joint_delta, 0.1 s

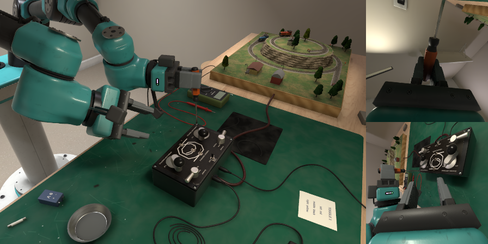R joints -1 63 37 37 47 156, 926 -160 149, 56 66 -50, 25 -71 -66, 44. L joints -21 76 31 62 -47 -70, 965 11 193, 93 36 1, -35 93 -12, 17. Camera 1196 -489 465, -37 71 -60, 87 49 4

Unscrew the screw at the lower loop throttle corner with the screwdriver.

R500500501502499498500 L496528431553466450483
